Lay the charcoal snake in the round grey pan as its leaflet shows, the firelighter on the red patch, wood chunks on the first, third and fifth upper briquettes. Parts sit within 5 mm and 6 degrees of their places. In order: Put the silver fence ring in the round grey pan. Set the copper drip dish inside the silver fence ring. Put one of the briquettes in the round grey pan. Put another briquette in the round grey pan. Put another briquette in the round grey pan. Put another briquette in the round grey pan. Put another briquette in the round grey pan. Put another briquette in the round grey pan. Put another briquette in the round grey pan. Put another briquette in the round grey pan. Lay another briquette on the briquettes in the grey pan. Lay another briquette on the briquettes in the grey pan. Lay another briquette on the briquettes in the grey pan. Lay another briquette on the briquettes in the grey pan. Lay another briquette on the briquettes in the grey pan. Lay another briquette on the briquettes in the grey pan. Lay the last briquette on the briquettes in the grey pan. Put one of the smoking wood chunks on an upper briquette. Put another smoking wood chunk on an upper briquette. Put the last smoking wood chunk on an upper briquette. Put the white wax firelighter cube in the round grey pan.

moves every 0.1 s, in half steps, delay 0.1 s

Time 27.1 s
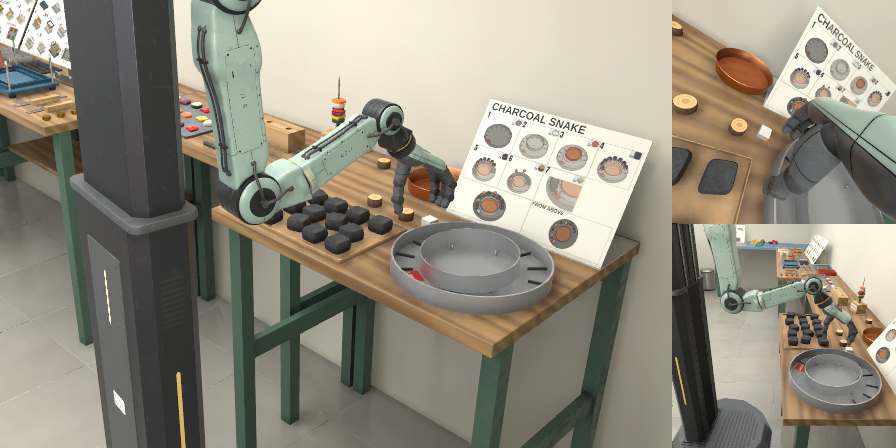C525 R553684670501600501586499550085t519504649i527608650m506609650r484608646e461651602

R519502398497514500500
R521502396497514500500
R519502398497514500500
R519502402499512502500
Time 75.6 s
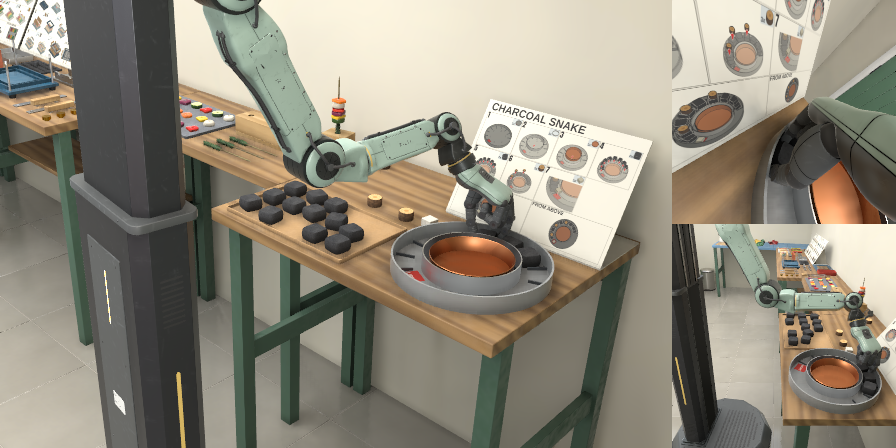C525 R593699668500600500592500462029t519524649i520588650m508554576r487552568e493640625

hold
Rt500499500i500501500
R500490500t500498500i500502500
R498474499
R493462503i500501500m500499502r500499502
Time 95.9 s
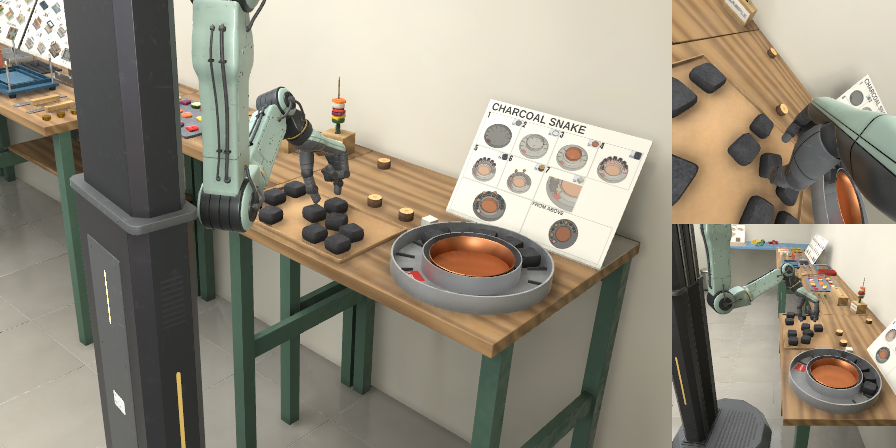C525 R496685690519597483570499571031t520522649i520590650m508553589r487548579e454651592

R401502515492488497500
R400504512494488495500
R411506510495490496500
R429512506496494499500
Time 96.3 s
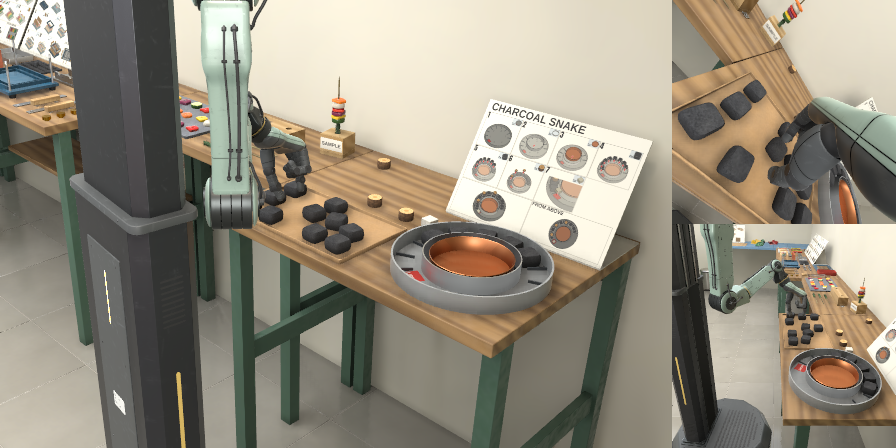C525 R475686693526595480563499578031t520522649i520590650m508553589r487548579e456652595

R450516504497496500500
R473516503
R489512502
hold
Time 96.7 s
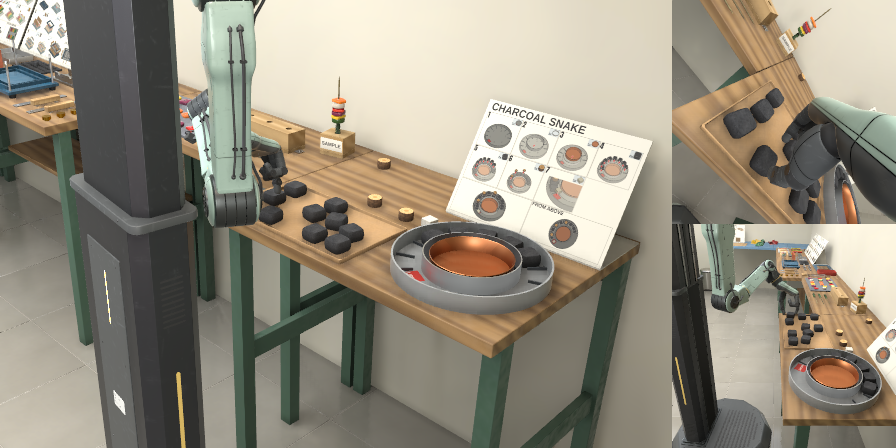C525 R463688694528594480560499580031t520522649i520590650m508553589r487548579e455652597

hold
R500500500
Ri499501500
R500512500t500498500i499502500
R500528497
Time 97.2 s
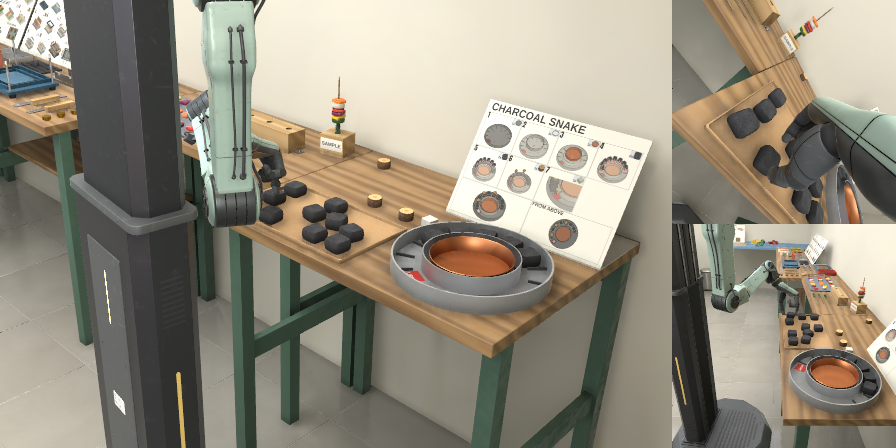C525 R462690694527594480560500580031t520522649i520591650m508553589r487548579e455652597

R500534497500498500500
R500534500
R500528500
R500522500
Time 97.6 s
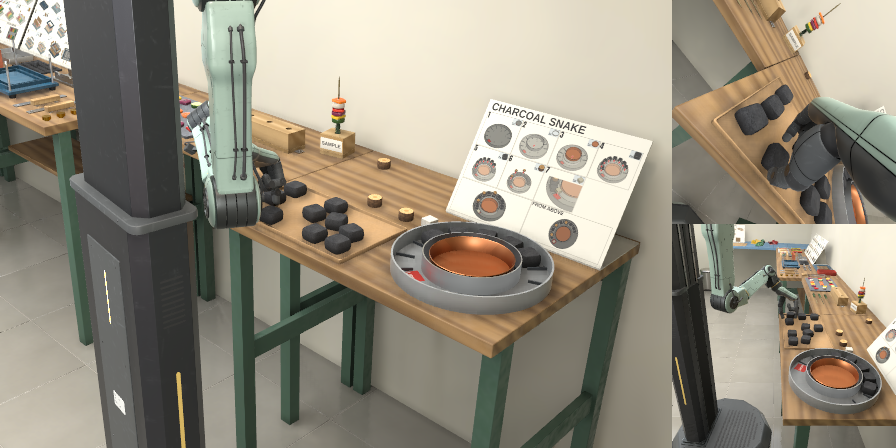C525 R462697693528594479559500581033t519520649i519592650m508553589r487548579e456652596

R500512500
hold
hold
Rt500501500i500498500
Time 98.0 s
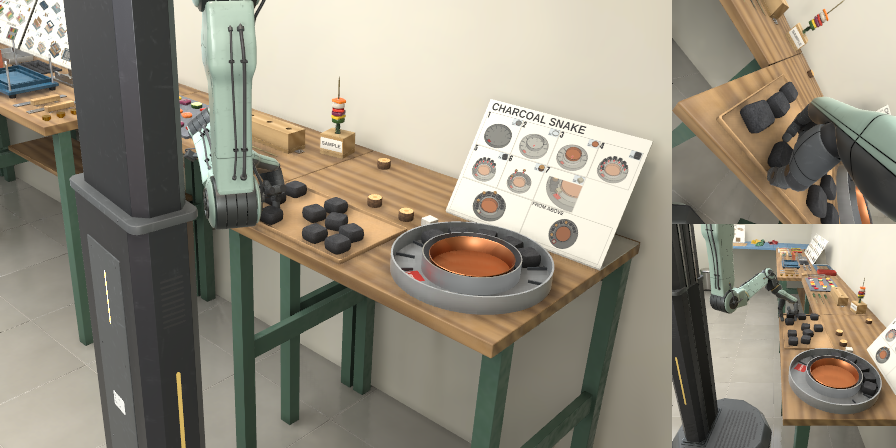C525 R462699693528594480559500581033t519520649i519592650m508553589r487548579e456652596

Rt500505500i500495500
Rt500506500i500494500
Ri500494500
Rt500501500i500497500
Rt501511498i502487497m500500498r500500498
Rt502521496i503479495m500500496r500500496
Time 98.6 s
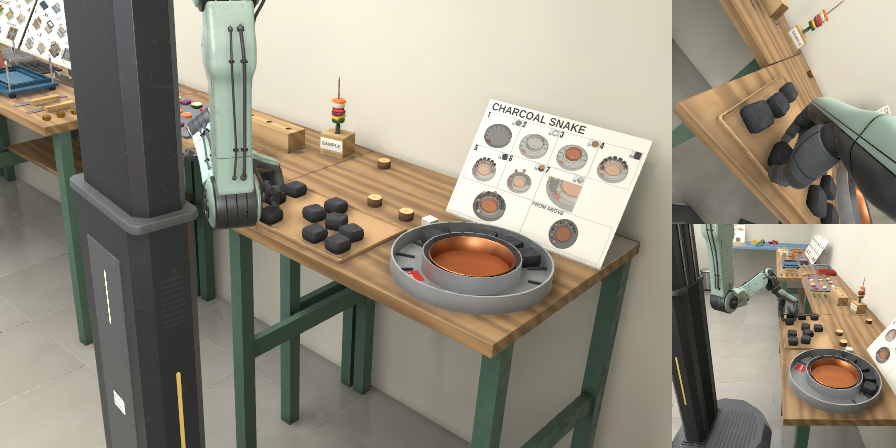C525 R462699693528594480559500581028t520524649i520588651m508553589r487548579e456652596

R503488500t502522495i503478495
R504470501t501522495m500500496r500500496
R517456500t501520496i502481496m500500496r500500497
R536446501t501518496i502482496r500500497
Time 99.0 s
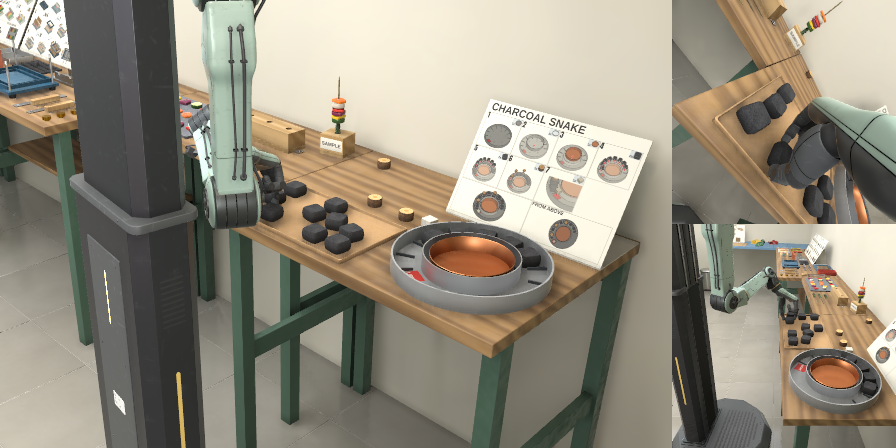C525 R463696693527594480559500581025t520525649i520586650m508553585r487548575e456652596

R560450502t501517496i502483496m500500496r500501497
R582462500t501515497i502485497m500500496r500501497
R598476494t501514497r500501497
R604488489i502486497m500500497r500501497
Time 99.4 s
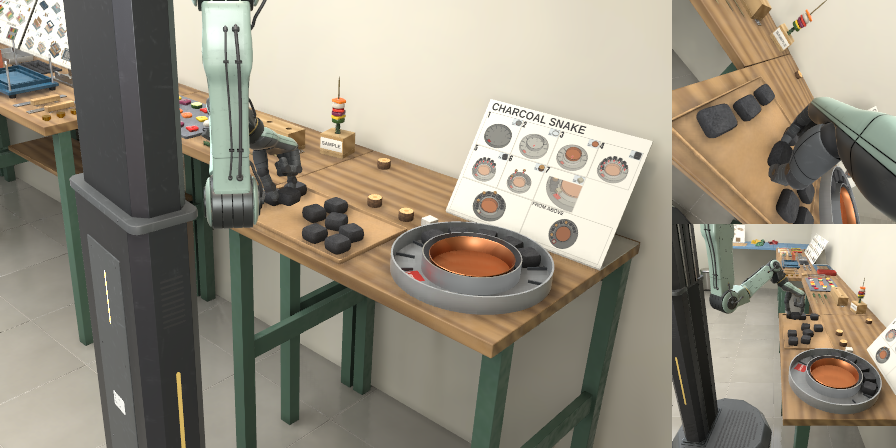C525 R478685693527594480559501581026t520525649i520586650m508553579r487549571e455652595

R605496482500498497500m500501497
R605498475r500501498
R605500467t501516497r500502499
R601500462501498498500
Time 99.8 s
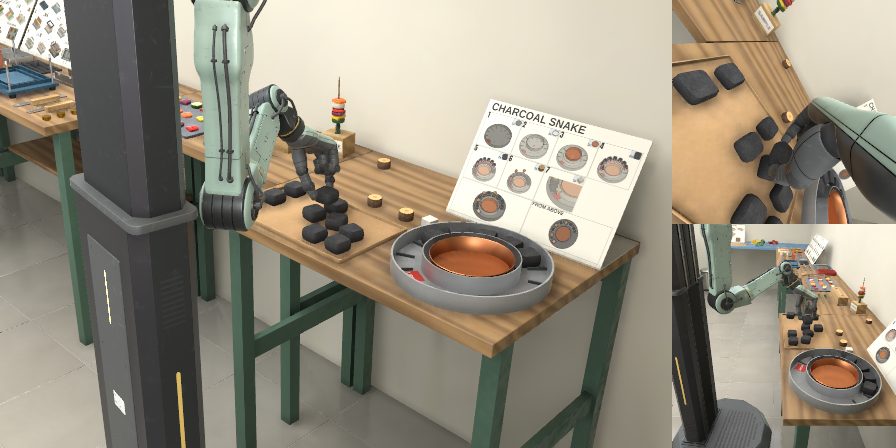C525 R499684690527594479558501581026t520525649i520586650m508554576r487550568e454651593

R597500454
R592500448
R587500442
R583500437
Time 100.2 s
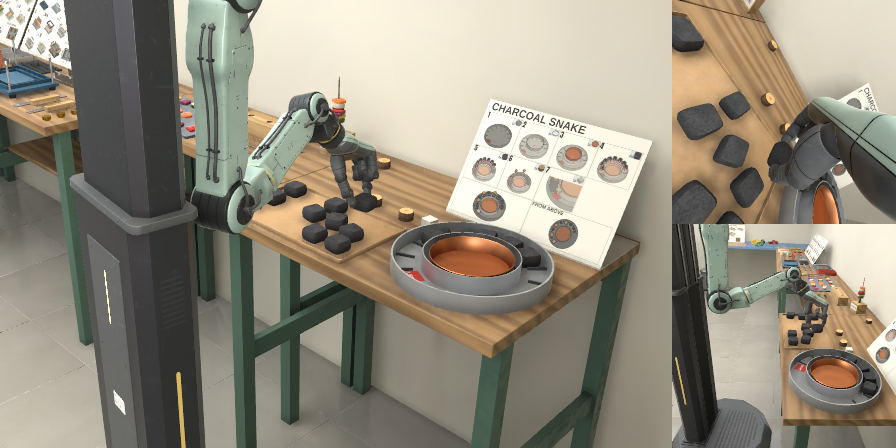C525 R521684680527594480558501582026t520525649i520586650m508554576r487552568e452651591

R578502433500498497500
R575506431
R565512434
R550518445
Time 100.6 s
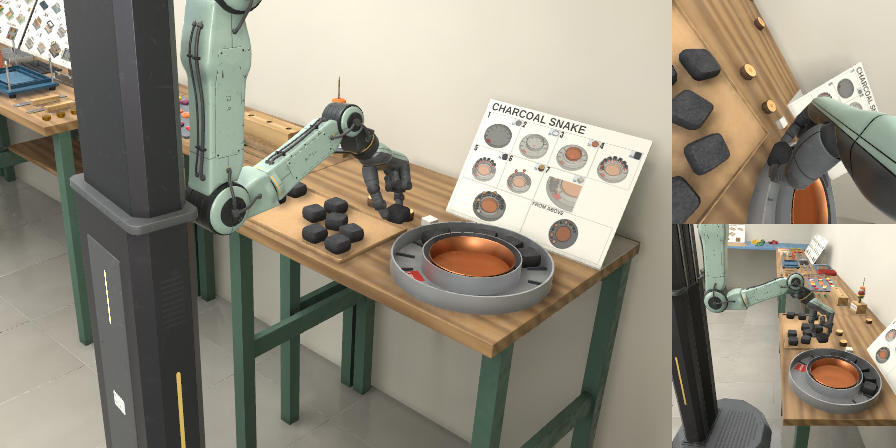C525 R540685663528594481557500582026t520525649i520586650m508554576r487552568e448651592

R532522459
R516524477
R506518492
R501508498
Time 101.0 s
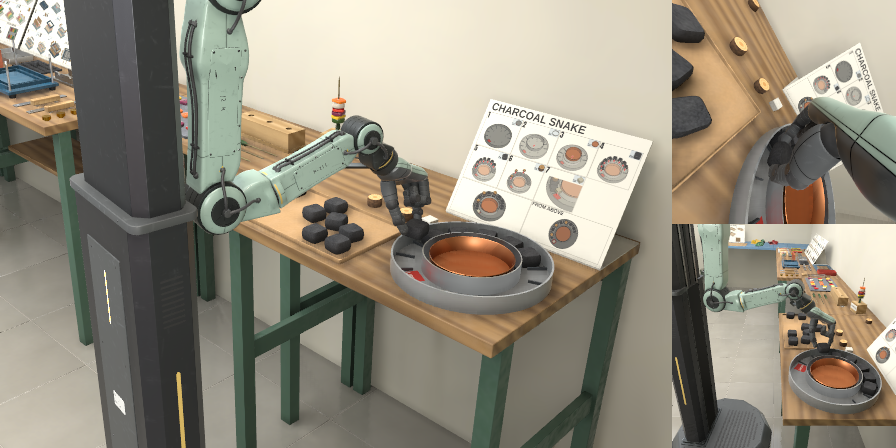C525 R547689656528594481557500582026t520525649i520586650m508554576r487552568e447651593

R500502500
hold
hold
R498512499500502500500
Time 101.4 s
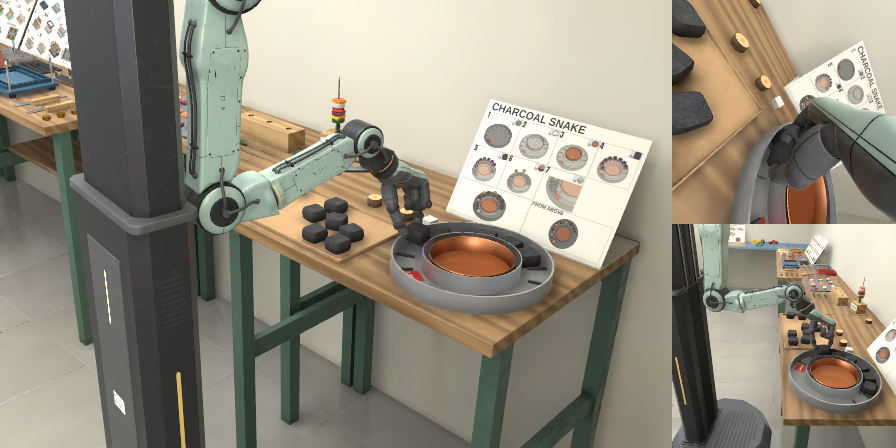C525 R547690656528594480557500582026t520525649i520586650m508554576r487552568e447651593

R498526499500504500500
R498532499
R500528500
R500522500
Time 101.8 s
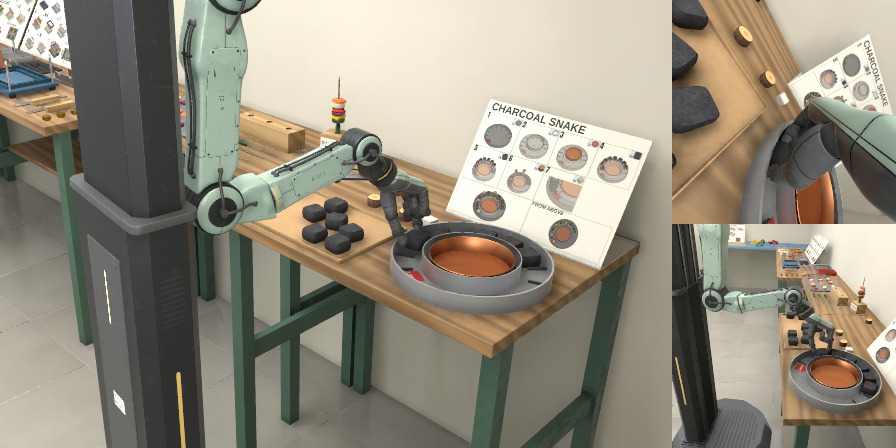C525 R546696655528594480558500581026t520525649i520586650m508554576r487552568e446651592

R500516500
hold
hold
hold
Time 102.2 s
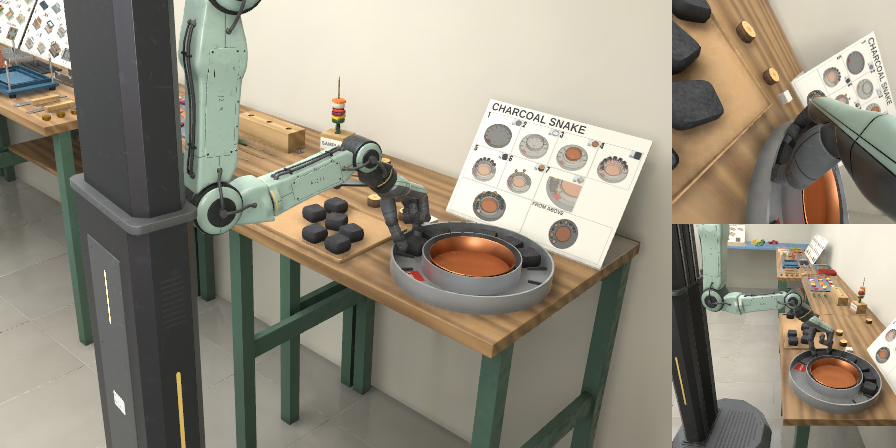C525 R547698655528594480558500581026t519525648i519586650m508554576r487552568e446651592

R499502502t501508499i501492499
Rt501500500i500499500
Rt500499500i500501500
hold
Rt500499500i500501500
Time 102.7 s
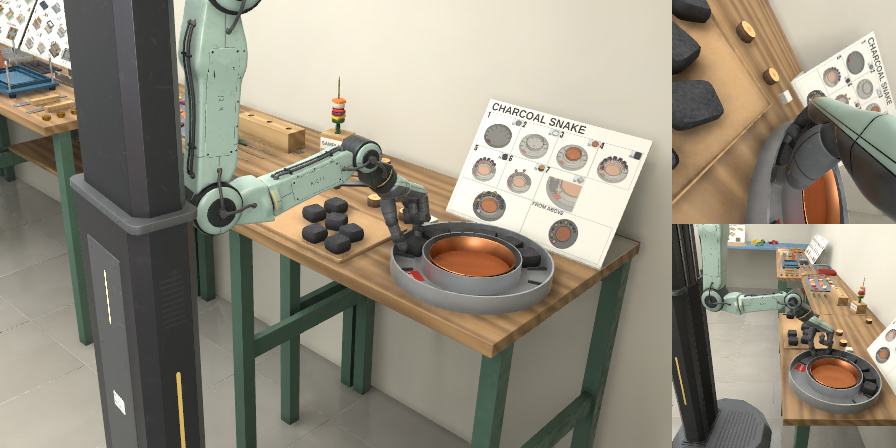C525 R547698655528594480558500581029t519523649i519587650m508554576r487552568e446651592

Ri500502500
Rt501499500
Ri500502500
R499492502t501499500i500502500
R497476500
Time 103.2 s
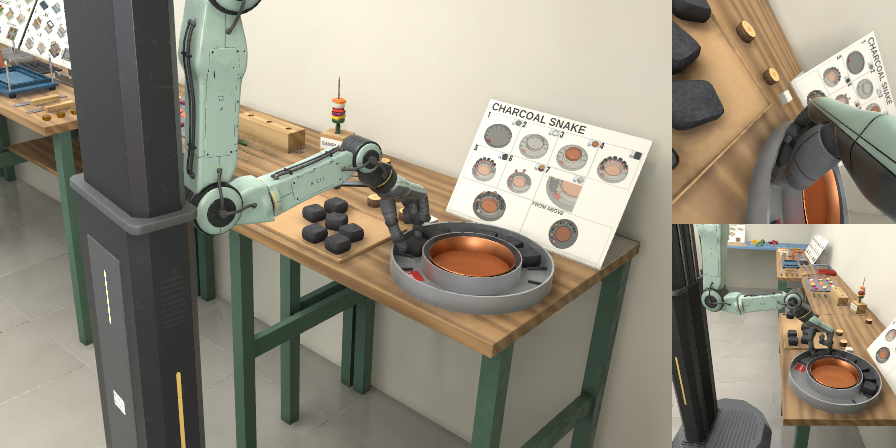C525 R547698655528594480559500581030t518522649i519588650m508554576r487552568e446651592

R494464505500498500500t501499500
R490458510500496500500t501500500m500499504r500498503
R478460524502492501500t500501500m500498508r500497507
R462466542502484504500m500498509r500497508
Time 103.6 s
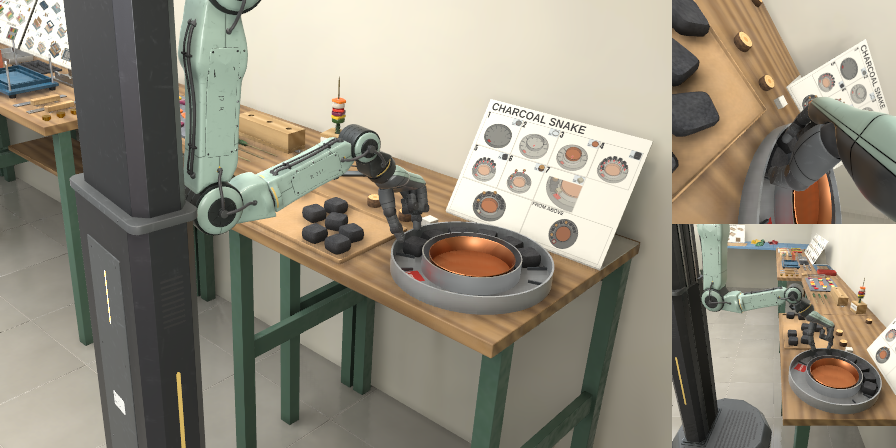C525 R545690657528594481557499582031t519521649i519590650m508553578r487551569e446651592

R447476556503476507500m500500507r500499507
R436486565504470508500m500501506r500500505
R433494565503466510500m500500503
R435498559503464510500m500500503r500500502
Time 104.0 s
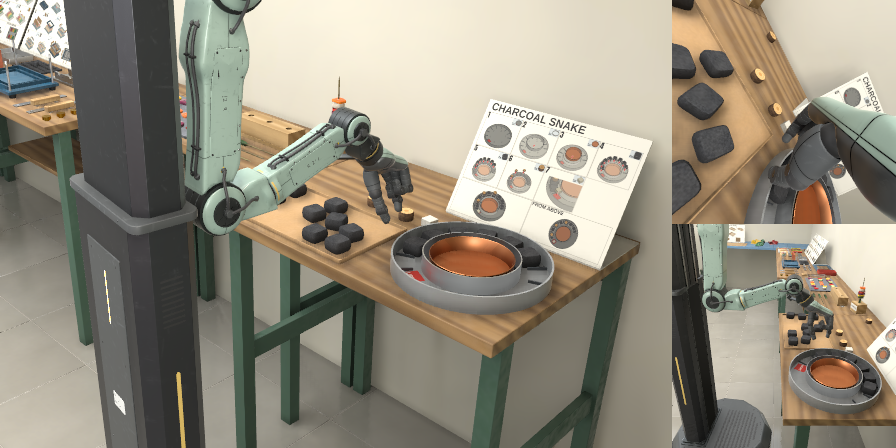C525 R534686668528595487543500591030t519522649i519590650m508552587r487549577e447651591

R439498554505462511500
R441500551505464511500m500501501
R440500548502464511500
R442500547502464511500
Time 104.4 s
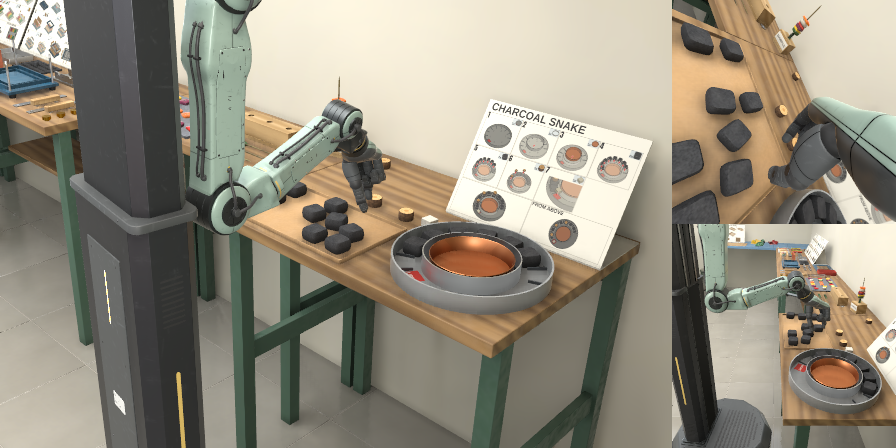C525 R520685681524597496516500599030t519522649i519590650m508552589r487549579e450651592

R442500547502464511500
R441502544500464510500
R440500543500464510500
R438500541499464512500
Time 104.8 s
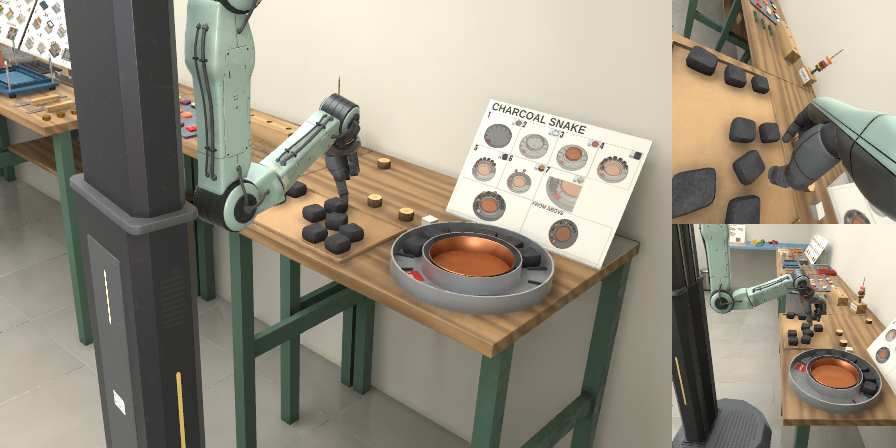C525 R507685691518598502489500599030t519522649i519590650m508552589r487549579e454652596

R438500541497464510500
R435502542497464510500
R431502544497464510500
R427500543497464510500
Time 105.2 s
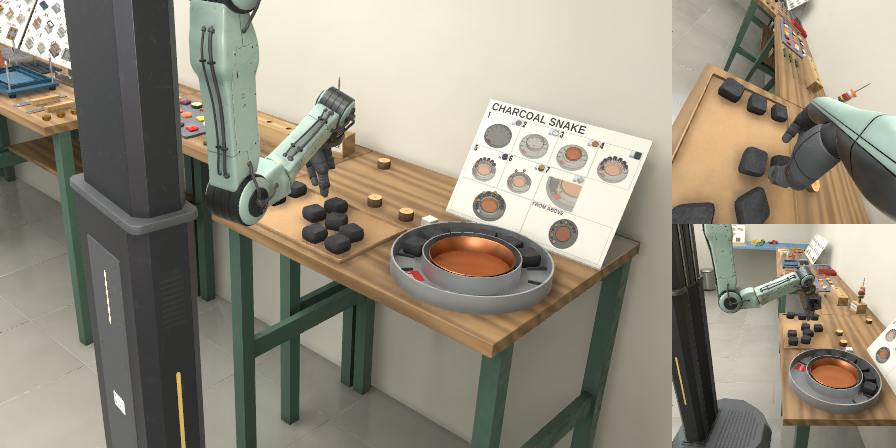C525 R492686701510599504462501593030t519522649i519590650m508552589r487549579e458651603

R422500543496464509500
R418500542496466509500
R423504538496472509500
R432508532497478508500
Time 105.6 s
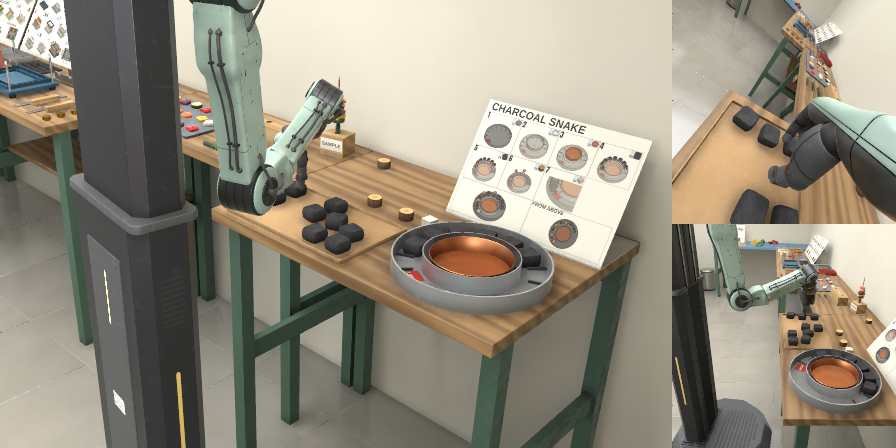C525 R475686710504600502439501579030t519522649i519590650m508552589r487549579e462650612

R452512522498484503500
R472516512499492502500
R486514505500496503500
hold
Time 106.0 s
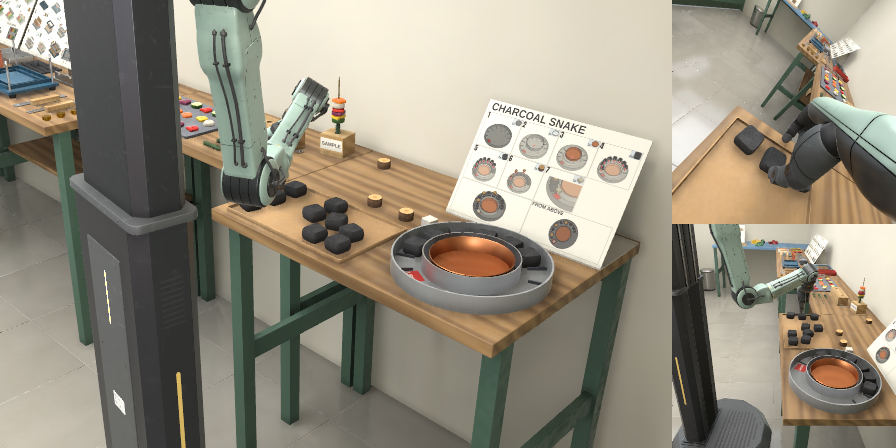C525 R464688715501600500429501571030t519522649i519590650m508552589r487549579e462649618

hold
hold
R499518502500502500500t500498500i500502500
R500534503t500497500
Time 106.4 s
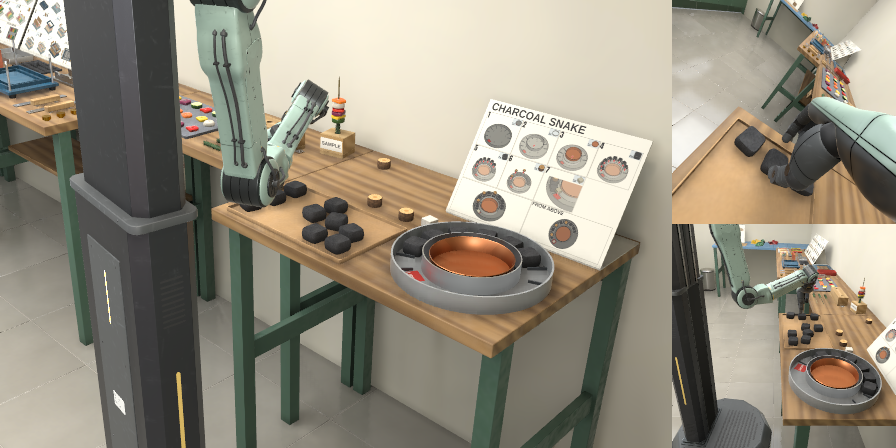C525 R463689716500600500429500570030t519522649i519590650m508552589r487549579e462649618

R500538500i500502500
R500534500502502501500
R500526500
R500518500500500500500
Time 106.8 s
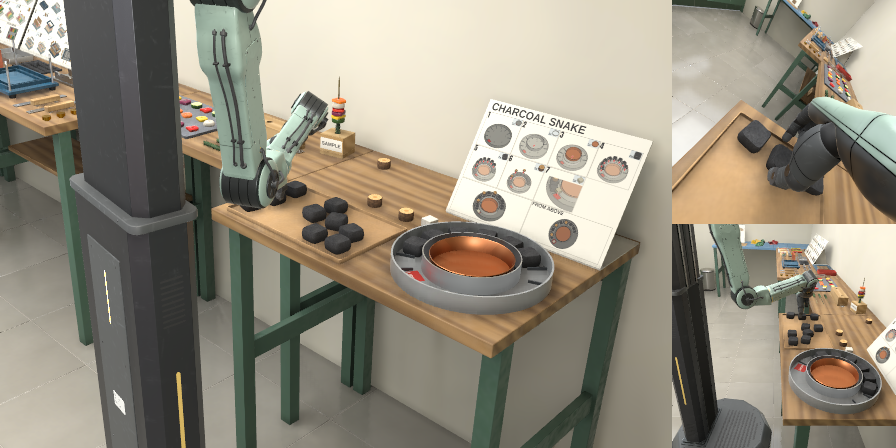C525 R463697716500600500430500571034t519520649i519592650m508553589r487549579e461650617

R500508500
hold
hold
Rt500504500i500496500
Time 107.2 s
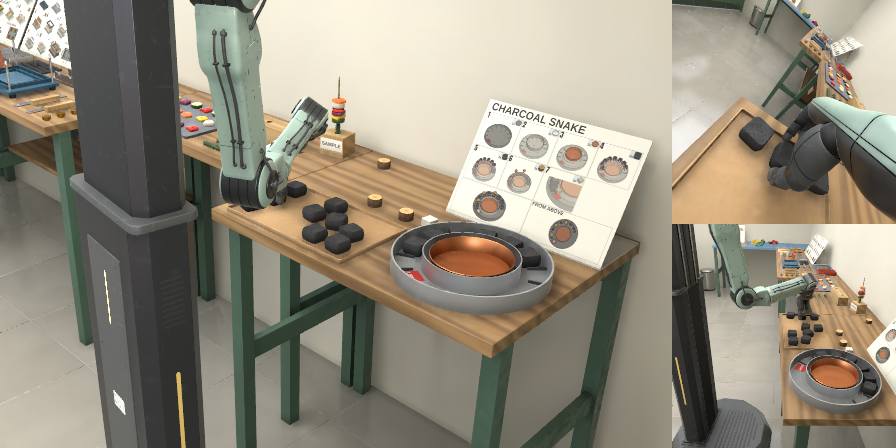C525 R463699716500600500430500571034t519520649i519593650m508553589r487549579e461650616

Rt500506500i500495500
Ri500495500
Rt500504500i500495500
Rt501504499i501495499
Rt501515497i502485497m500500497r500500497
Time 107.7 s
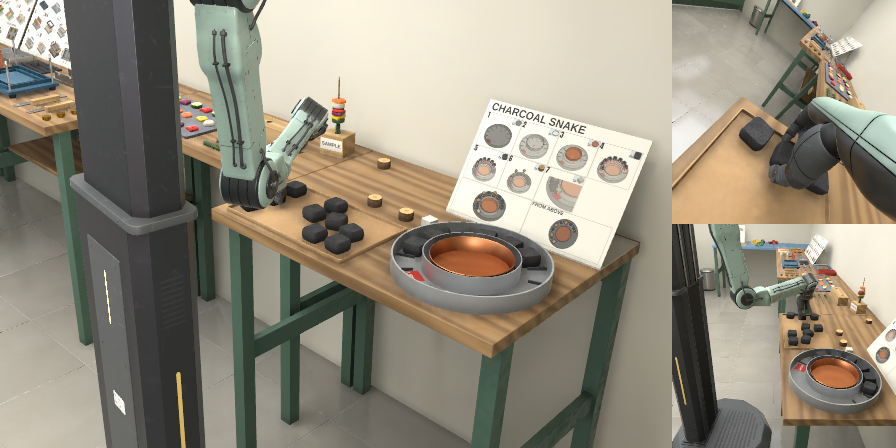C525 R463699716500600500430500571028t519524649i520589650m508553589r487549579e461650616

Rt502525494i503475494m500500496
Rt502527493i503474493r500500496
R501492498i504474493m500500496r500500497
R502476497t502525494i504476494m500500496r500500497
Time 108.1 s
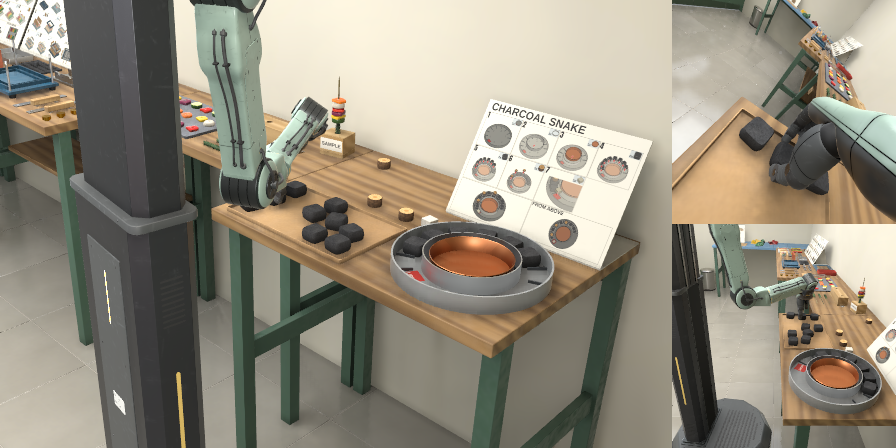C525 R463699716500600500430500571025t519526648i519586650m508553586r487549576e461650616

R510462490500502500500t502524495i504477495m500500496r500500497
R524454478500506500500t502522495i503478495m500500496r500501497
R542458459500510500500t502521495i502480495m500500496r500501497
R559468442500516500500t502518496i502481496r500501497
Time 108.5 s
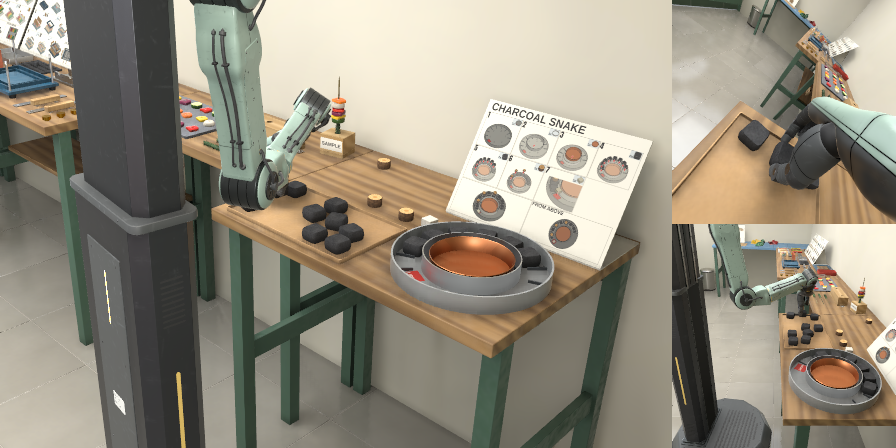C525 R466692713500600500431500573025t519526648i520587650m508553581r487549572e461650615

R569482432500522500500t501517497i502483497m500501497r500501497
R576492426497524500500t501516497i502484497
R577498425497526500500t501515497i502485497m500501498r500501498
R577500425498528499500t501514497i502486497
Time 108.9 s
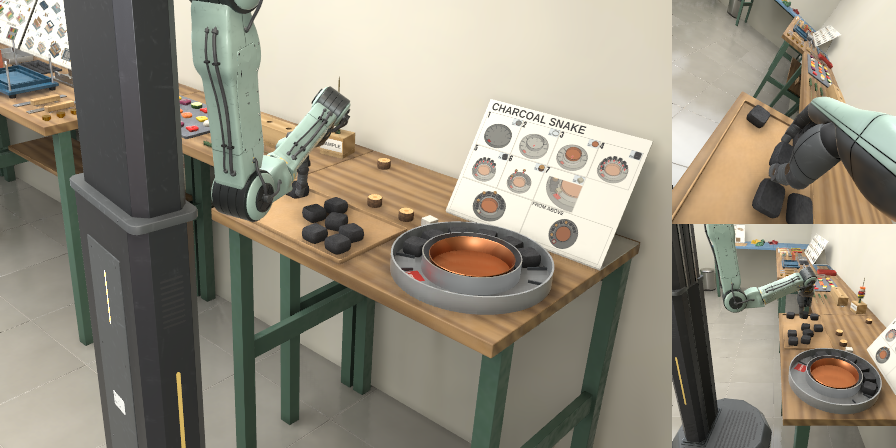C525 R480687699499600501443499582026t519525649i520587650m508554577r487551569e459651605

R577502425498530499500t501513498i502487498
R577502425497532498500
R577502425497532498500
R578502423498532499500
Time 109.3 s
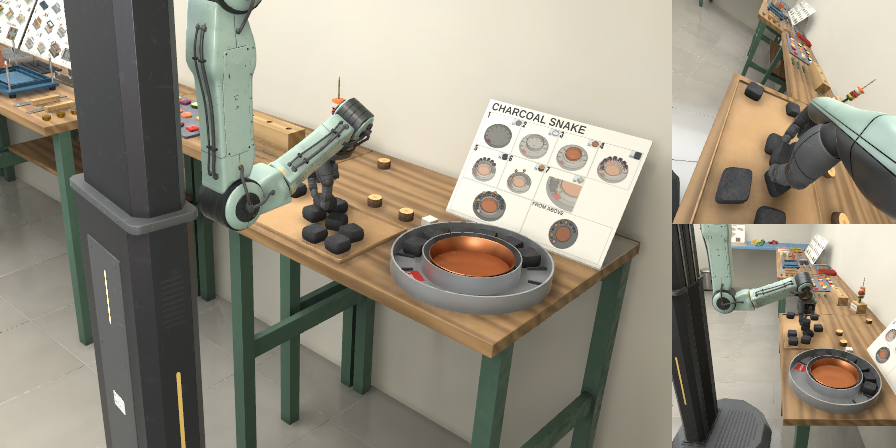C525 R497687682499600501463499593026t519525649i520587650m508554576r487551567e454652597

R578502423498532499500t501512498i501488498
R578500426497530498500
R578500426497530498500t501511498i501489498
R580502424497530498500
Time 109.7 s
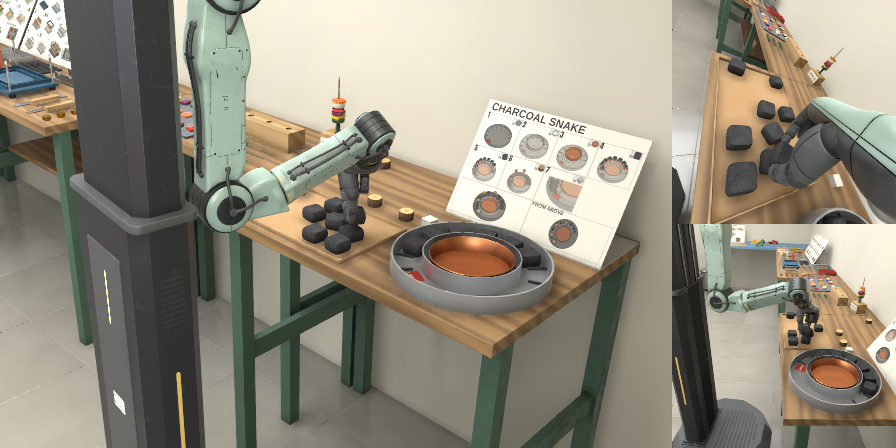C525 R514687665499600502486498599026t519525649i519587650m508554576r487551567e451651596

R577502425497526498500
R574502428497524498500
R567504435497520500500
R557508445497516500500
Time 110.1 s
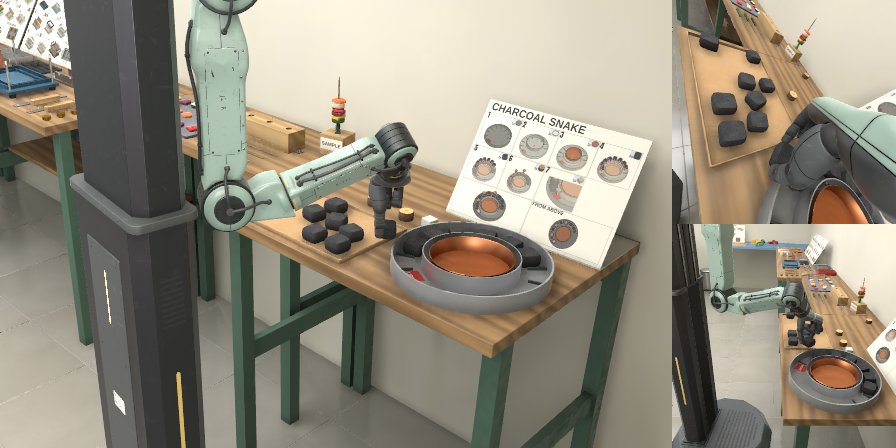C525 R531687649500600501507499600026t519525649i519587650m508554576r487551567e453652598

R543514462497510498500
R524518478
R511514488498502499500
hold
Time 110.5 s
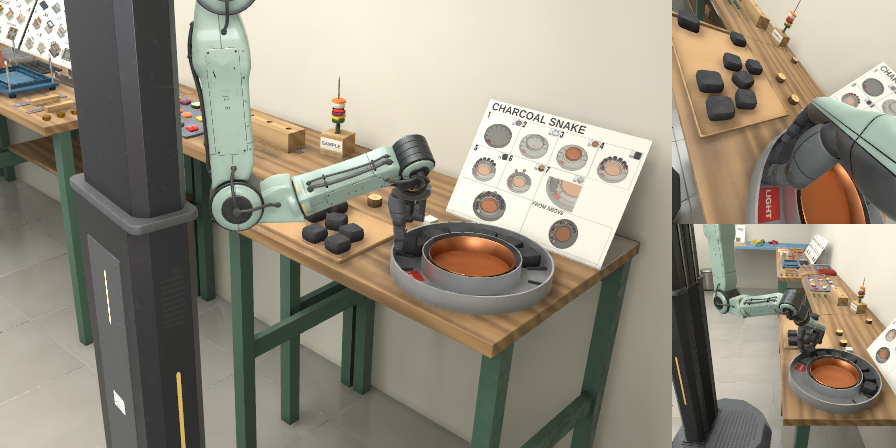C525 R540690640499600501515499599026t520525649i519587650m508554576r487551567e457652598

hold
hold
R503514502498500499500
R505526504
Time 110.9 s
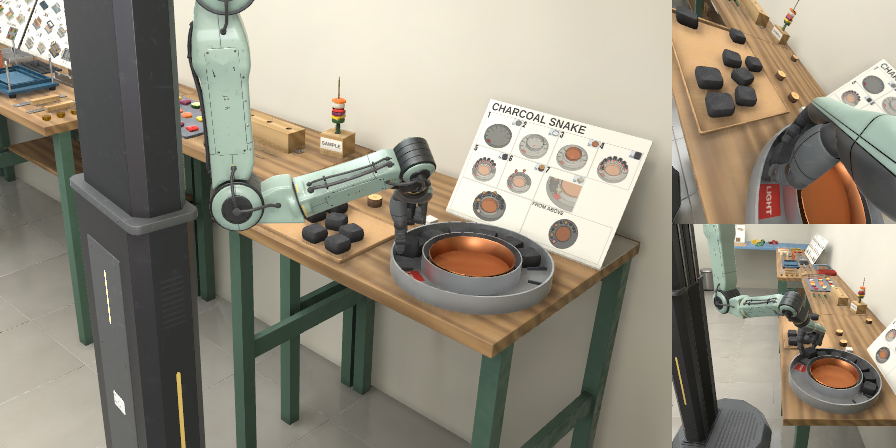C525 R541692639500600500515500599026t520525649i519587650m508554576r487551567e458652598

R503528502498502499500
R502526501
R500522500
R498514499
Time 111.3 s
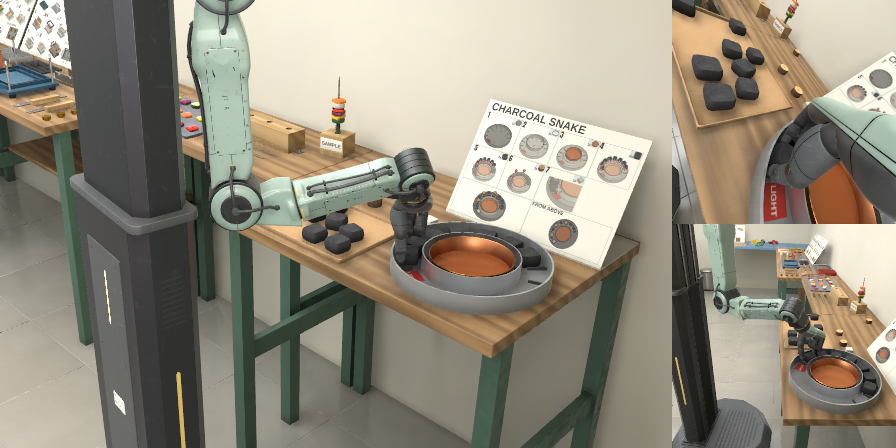C525 R541697640500600499516501599026t520525649i519587650m508554576r487551567e457652598

R500508500
R500502500
hold
Rt500512498
Rt500509498i501491498
Rt500503500i500497500
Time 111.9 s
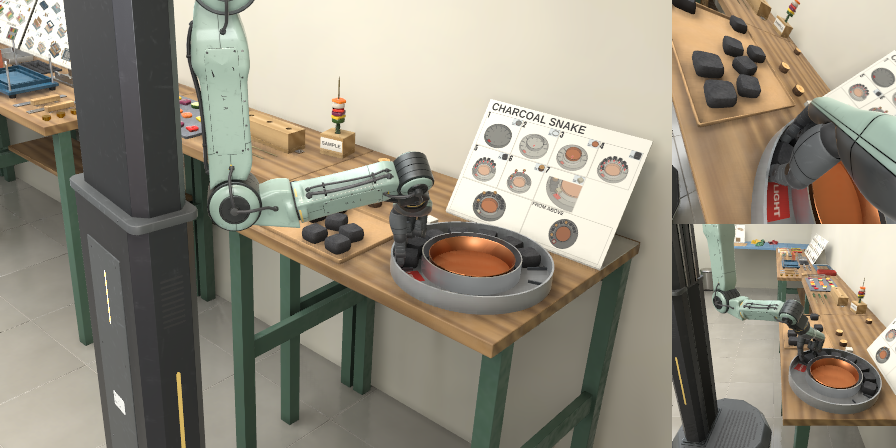C525 R541698640500600499516501599027t519525649i519587650m508554576r487551567e456652598

Rt500499500i500501500
hold
Rt500499500i500501500
Ri500501500
R500498500t500498500i500502500
R500484500
R500468500m500500501r500500501
R492460504500496500500t501500500m500499506r500498505
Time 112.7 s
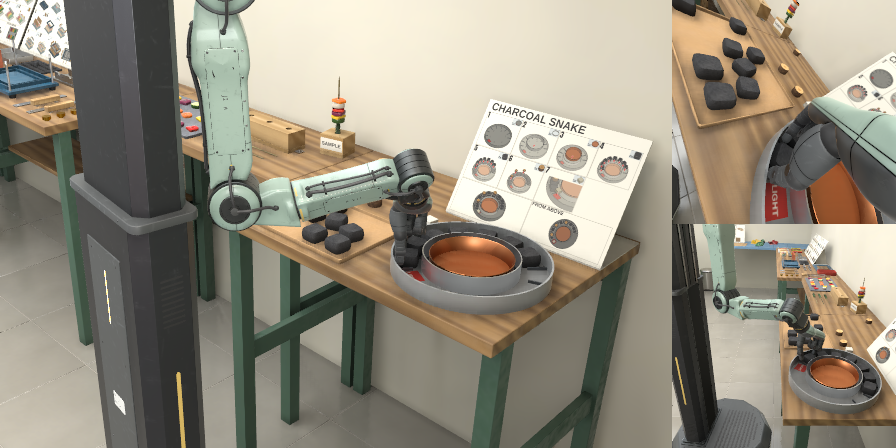C525 R541695640500600499516501599032t519522649i519590650m508554576r487551568e457652598

R482458512500492500500t500501500m500500507r500497508
R466464523500484500500i500499500m500500507r500497508
R451474534500476500500m500500507r500499507
R443484538502468501500m500499506
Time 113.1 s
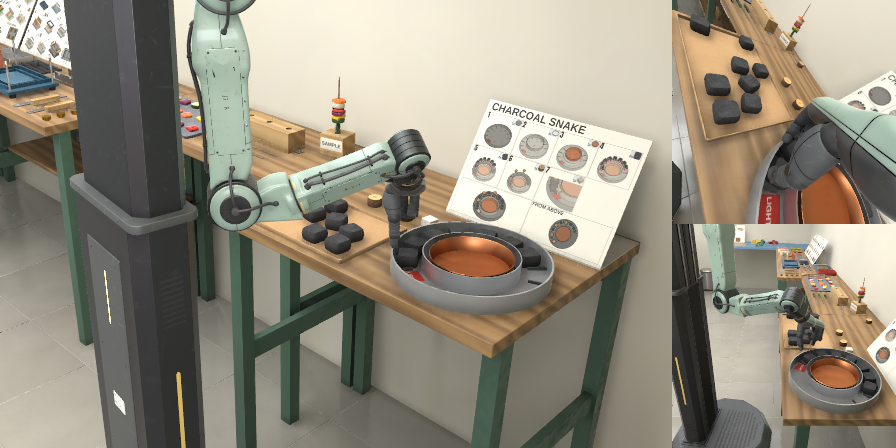C525 R534687644501600499504501600030t519522649i519590650m508553585r487548577e455652598

R440490538500464503500m500500503
R443496538500464503500m500500502
R447500536500464503500r500500501
R448500534502464501500
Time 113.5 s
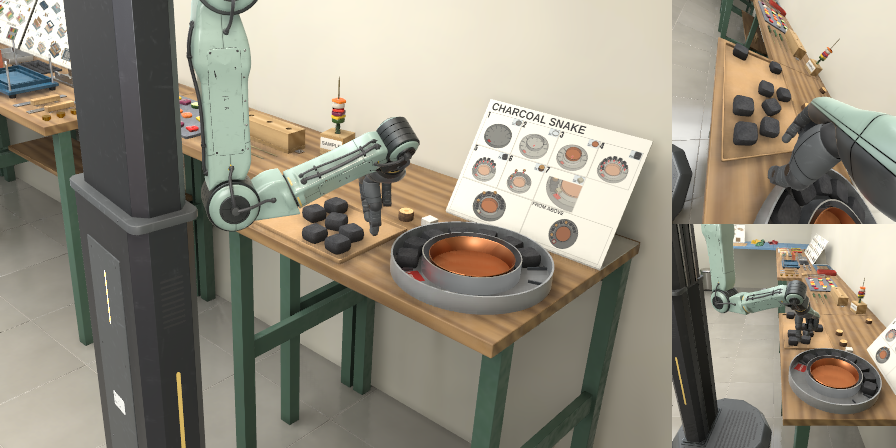C525 R523686652501600499480501598030t519522649i519590650m508553588r487548579e455652598

R447500536502464501500m500500501
R447500536500462503500
R447500536500462503500
R446502537502464501500
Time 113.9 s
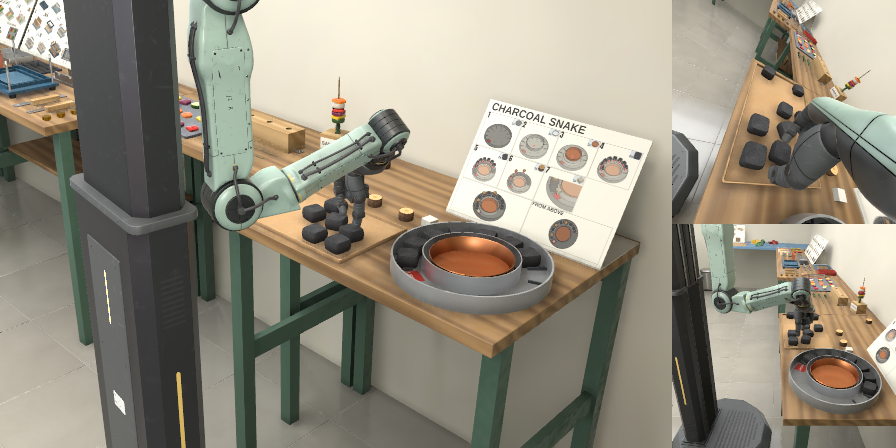C525 R509685660501600499450501587030t519522649i519590650m508553589r487548580e456652598

R445504539502468501500
R447508536500472503500
R454510529500478503500
R470514521502486501500
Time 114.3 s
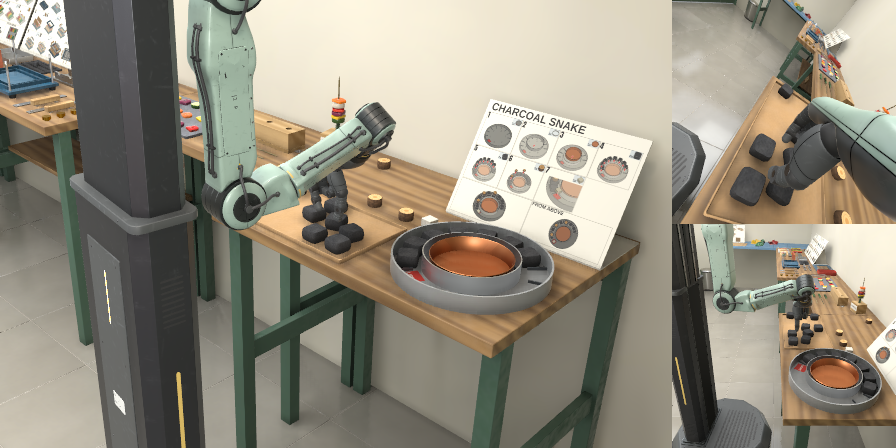C525 R499687667501600499434501575030t519522649i519590650m508553589r487548580e456652599

R483516513502492501500
R492512504
R497504500
R500500500
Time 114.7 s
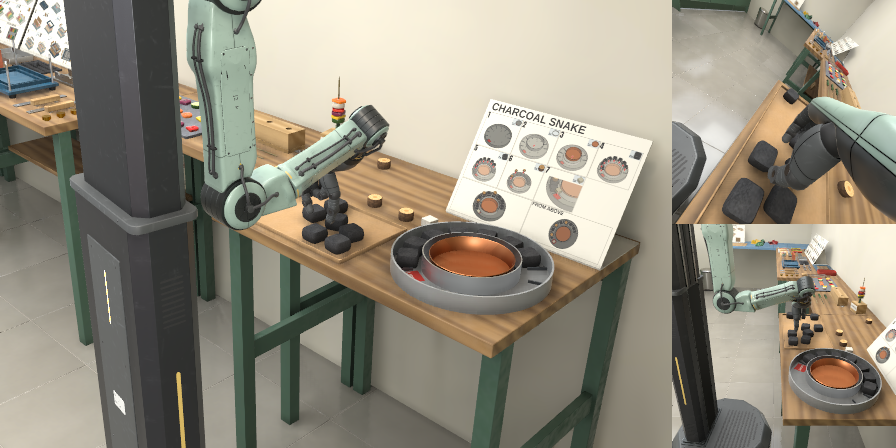C525 R496689670500600499430501572030t519522649i519590650m508553589r487548580e456652599

hold
R500502500t500499500i500501500
R500516500t500498500i500502500
R498530499
R498536499502502501500
